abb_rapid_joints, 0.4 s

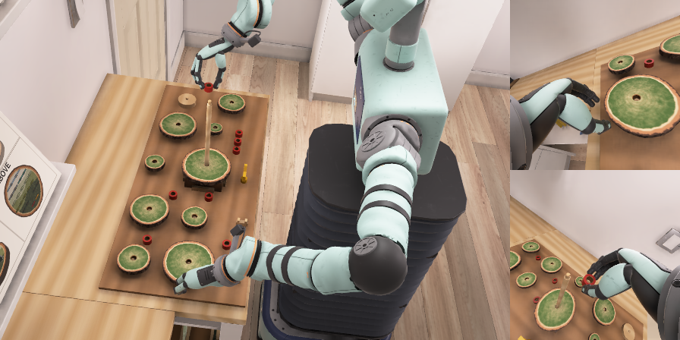R joints 132 57 -108 121 88 -47 115, 463 -11 294, -5 35 -94, 99 13 0, 19, tips 13 24 105, 20 55 106, 5 55 105. L joints 48 100 -79 122 27 -34 127, 428 396 54, 15 -31 -94, -90 -43 0, 38, tips 13 -14 104, 17 -65 105, 3 -65 105. Torso joints 242. Base. Camera 347 1019 1083, -2 -69 -72, -99 -8 10
T_ROB_R: MoveAbsJ [131.6,57.3,-108.2,120.6,88.2,-47.5,114.9], vmax, fine, tool0;
T_ROB_R: g_MoveTo 18.8;
T_ROB_R: Set_thumb [12.8,23.9,104.8];
T_ROB_R: Set_index [20.4,55.2,105.7];
T_ROB_R: Set_middle [5.1,55.4,104.8];
T_ROB_L: MoveAbsJ [48.4,100.3,-79.3,121.8,27.5,-33.7,127.5], vmax, fine, tool0;
T_ROB_L: g_MoveTo 38.3;
T_ROB_L: Set_thumb [12.5,-13.9,104.5];
T_ROB_L: Set_index [17.4,-64.7,105.3];
T_ROB_L: Set_middle [3.4,-65.0,105.0];
Set_torso [241.8];
Set_base [0.0,0.0,0.0];

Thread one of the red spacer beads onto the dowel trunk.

T_ROB_R: MoveAbsJ [132.8,53.7,-108.3,118.3,89.0,-47.1,116.4], vmax, fine, tool0;
T_ROB_R: g_MoveTo 17.0;
T_ROB_R: Set_thumb [12.9,25.2,104.6];
T_ROB_R: Set_index [20.1,53.5,105.3];
T_ROB_R: Set_middle [5.0,55.3,104.0];
T_ROB_L: MoveAbsJ [48.4,100.3,-79.3,121.9,27.5,-33.8,127.5], vmax, fine, tool0;
T_ROB_L: g_MoveTo 38.2;
T_ROB_L: Set_thumb [12.7,-13.4,104.6];
T_ROB_L: Set_index [17.8,-64.8,105.4];
T_ROB_L: Set_middle [3.4,-64.9,105.0];
Set_base [0.0,0.1,0.0];
